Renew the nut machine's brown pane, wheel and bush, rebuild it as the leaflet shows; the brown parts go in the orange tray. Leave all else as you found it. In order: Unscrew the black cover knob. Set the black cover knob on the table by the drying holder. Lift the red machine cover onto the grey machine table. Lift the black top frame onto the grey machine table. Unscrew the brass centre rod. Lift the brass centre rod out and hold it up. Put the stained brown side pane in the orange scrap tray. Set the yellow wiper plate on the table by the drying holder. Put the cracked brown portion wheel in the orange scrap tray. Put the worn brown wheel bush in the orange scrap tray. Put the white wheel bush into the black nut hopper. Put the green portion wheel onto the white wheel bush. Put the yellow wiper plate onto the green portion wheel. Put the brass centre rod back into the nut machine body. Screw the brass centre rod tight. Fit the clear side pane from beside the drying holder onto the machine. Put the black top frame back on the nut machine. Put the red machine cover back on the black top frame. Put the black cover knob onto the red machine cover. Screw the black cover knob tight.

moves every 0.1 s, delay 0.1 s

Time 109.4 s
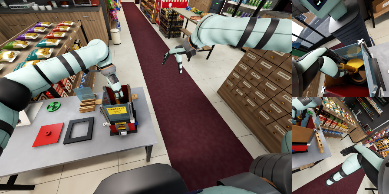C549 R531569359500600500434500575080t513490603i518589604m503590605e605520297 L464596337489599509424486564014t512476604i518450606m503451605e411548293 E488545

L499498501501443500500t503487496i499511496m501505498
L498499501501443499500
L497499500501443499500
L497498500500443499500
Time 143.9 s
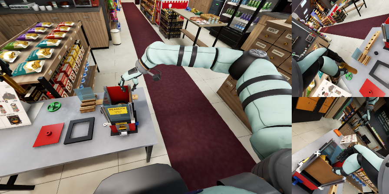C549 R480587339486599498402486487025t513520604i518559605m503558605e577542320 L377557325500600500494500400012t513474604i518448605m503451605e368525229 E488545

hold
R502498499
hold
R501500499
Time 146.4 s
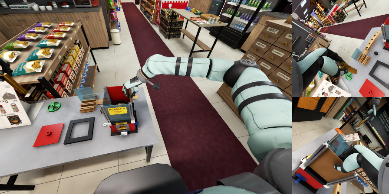C549 R480599340486599498402486487002t513530604i518545606m503545605e577550320 L377557325500600500494500400012t513474604i518448606m503451605e368525229 E488545

R502493499t501510496i499492496m500497498
R502488499t503528485i498481489m501491494
R501480499t507540471i497472481m501486490
R501472499t507541469i497471480m501485490
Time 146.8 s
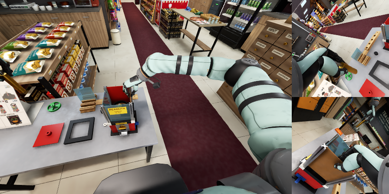C549 R481597340486599498402486487000t513533604i518542605m504543605e577548320 L377557325500600500494500400012t513474604i518448605m503451605e368525229 E488545

R502463499t507540470i497470480e499478500
R502457498t507539471
R501455498
R501455499
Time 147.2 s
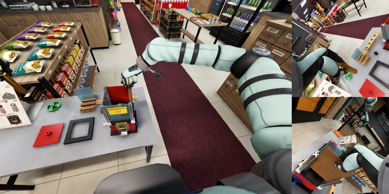C549 R481581340486599498402486487000t513534603i518543605m503543605e577539319 L377557325500600500494500400012t513474604i518448605m503451605e368525229 E488545

R502454500
R499456499500500501500
R488461496500501504500
R475469493499500508500e483492503
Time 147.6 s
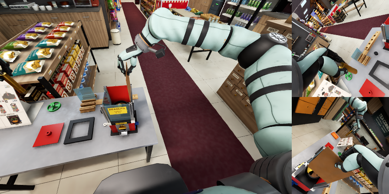C549 R480562340485599498402485487000t513534603i518543605m503543605e576530318 L377557325500600500494500400012t513474604i518448605m503451605e368525229 E488545

R460481491498500512500e475502506 L501498499
R449493488498500516500e471512508
R445502483498500519500
R447508479498501520500
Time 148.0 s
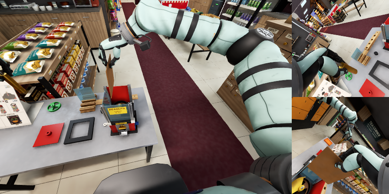C549 R462553336469595495406469487000t513534603i518543605m503543605e566530321 L377557325500600500494500400012t513474604i518448605m503451605e368525229 E488545

R455517472498501521500
R464528465498501522500
R476537461498501522500
R485542459498500520500e495536499
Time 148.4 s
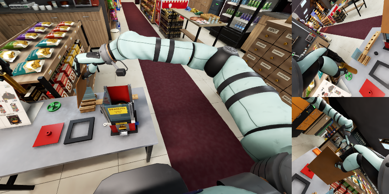C549 R441561325443582493419442490000t513534603i518543605m503543605e557544323 L377557325500600500494500400012t513474604i518448605m503451605e369525229 E488545

R490542459498500518500e492525498
R492538462498500516500e489527497
R495528470498500512500e491533495
R497517480499500508500i497469478
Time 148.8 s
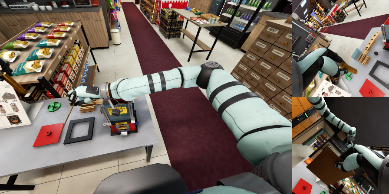C549 R434579308423563491438422492000t513534603i518543605m503543605e553555322 L377557325500600500494500400012t513474604i518448605m503451605e368525229 E488545

R500507489
hold
hold
R501498499
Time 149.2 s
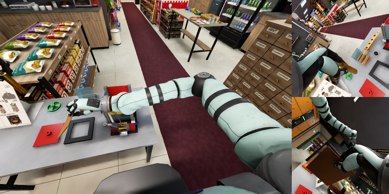C549 R433584303419557490443418493000t513534603i518543605m503543605e552563321 L377557325500600500494500400012t513474604i518448605m503451605e368525229 E488545

hold
hold
hold
hold
R502498498 B500502500
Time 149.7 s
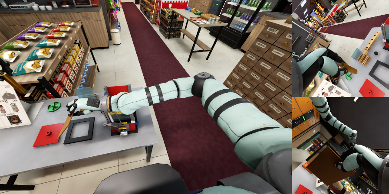C549 R432584303419557490443418493000t513534603i518543605m503543605e552563321 L377557325500600500494500400012t513474604i518448605m503451605e368525229 E488545

B500506500
B501512500
B502519500
B502525500
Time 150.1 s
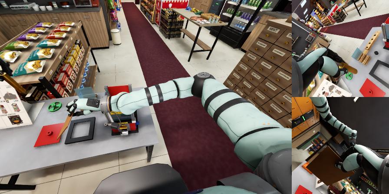C549 R432583303419557490443418493000t513534603i518543605m503543605e550563321 L377557325499600500494500400012t513474604i518448605m503451605e367525229 E488545

B502531500
B503537500
Rt506538472m502484490 B503542501
B503546501
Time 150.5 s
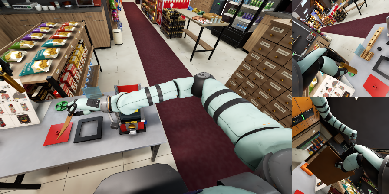C549 R432584303419557490443418493000t513534603i518543605m503543605e551563321 L377557325500600500494500400012t513474604i518448605m503451605e368525229 E488545

B504551500
B504555500
B504559500
B505562501
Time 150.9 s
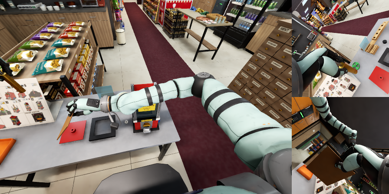C549 R432584303419557490443418493000t513534603i518543605m503543605e551563321 L377557325500600500494500400012t513474604i518448605m503451605e368525229 E488545

B505564501
B505567500
B505568500
B505569501
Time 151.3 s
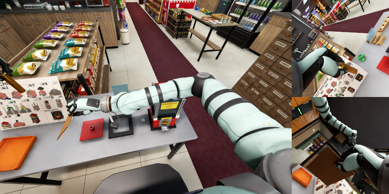C549 R432584303419557490443418493000t513534603i518543605m503543605e552563321 L377557325500600500494500400012t513474604i518448605m503451605e368525229 E488545

B505570501
B505570500
B505569500
B505568500
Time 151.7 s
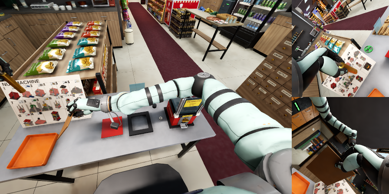C549 R432584303419557490443418493000t513534603i518543605m503543605e552563321 L377557325500600500494500400012t513474604i518448605m503451605e368525229 E488545

B505565500
B505563501
B505560501
Lt501485495 B504557500
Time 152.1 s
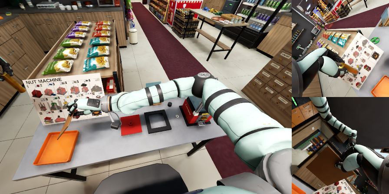C549 R433584303419558490443418493000t513534603i518543605m503543605e553563321 L378557325500600500494500400012t513474604i518448605m503451605e369525230 E488545

B504553500
B504548500
B503543501
B502538501
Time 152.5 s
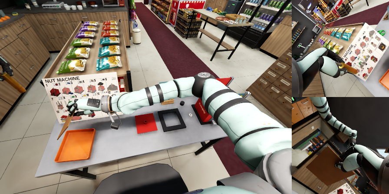C549 R433584303419558490443418493000t513534603i518543605m503543605e553563321 L378557325500600500494500400012t512474604i518448605m503451605e369525230 E488545

B502533500
B502527500
B502521500
B501515500
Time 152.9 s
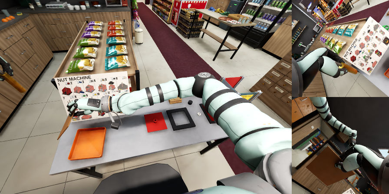C549 R433584303419558490443418493000t513534603i518543605m503543605e553563321 L378557325500600500494500400012t512474604i518448605m503451605e369525230 E488545

B501509500
hold
hold
R502508499
